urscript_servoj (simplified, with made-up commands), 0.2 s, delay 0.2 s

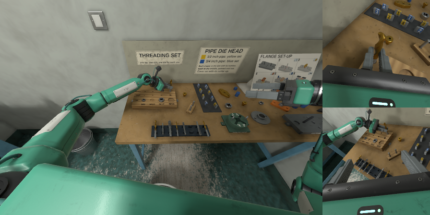R joints 30 40 14 129 -87 90 4, 493 -269 1170, 49 77 -41, 77 -60 -22, 110. L joints 64 31 -67 78 -87 37 -31, 774 47 943, 43 -76 -49, -87 -50 0, 13. Torso joints 621. Base. Head 9 47. Camera 135 12 1412, 67 11 -74, 16 -99 0
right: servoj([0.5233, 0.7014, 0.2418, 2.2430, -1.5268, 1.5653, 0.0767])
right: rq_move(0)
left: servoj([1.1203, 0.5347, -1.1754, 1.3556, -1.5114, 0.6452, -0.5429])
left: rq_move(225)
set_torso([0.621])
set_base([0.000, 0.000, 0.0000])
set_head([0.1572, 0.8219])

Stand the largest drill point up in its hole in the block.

left: servoj([1.1109, 0.5327, -1.1746, 1.3501, -1.5056, 0.6435, -0.5542])
left: rq_move(254)
